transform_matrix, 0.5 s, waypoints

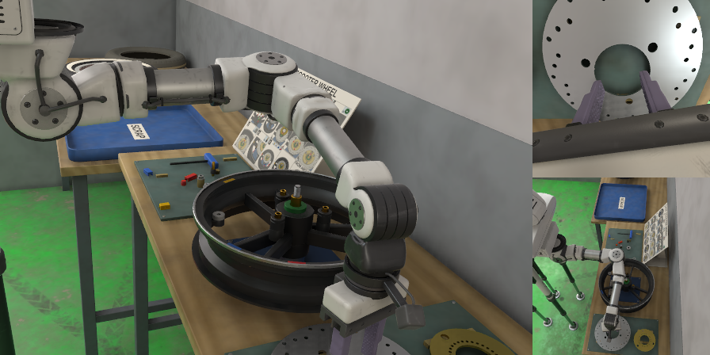R 605 -366 50, 0 0 -100, -97 -23 0, 50. Base. Camera 249 -801 541, 38 83 -40, 92 -38 8
matrix: 0.229 -0.973 0.001 0.605 -0.973 -0.229 0.001 -0.366 -0.001 -0.001 -1.000 0.050; gripper: 0.050
base: 0.000 0.000 0.000

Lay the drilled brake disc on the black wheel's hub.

matrix: 0.226 -0.974 0.001 0.604 -0.974 -0.226 0.001 -0.367 0.000 -0.001 -1.000 0.019; gripper: 0.075
